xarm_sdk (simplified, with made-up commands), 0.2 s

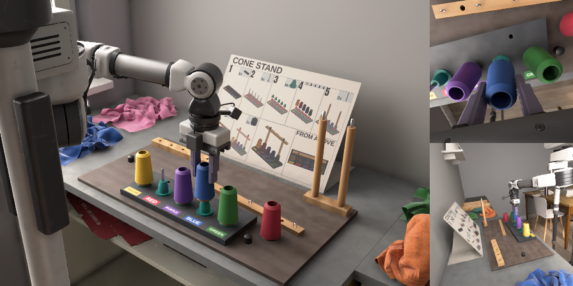R 602 -18 136, 0 0 -100, -1 -100 0, 39. Base. Camera -161 -653 687, 71 56 -43, 63 -78 1
arm.set_servo_cartesian([602.5, -18.2, 136.4, 180.0, -0.1, -0.8])
arm.set_gripper_position(302)
base.move(0.0, 0.0, 0.0)

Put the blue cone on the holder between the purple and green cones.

arm.set_servo_cartesian([602.4, -18.2, 110.4, 180.0, -0.3, -0.7])
arm.set_gripper_position(275)
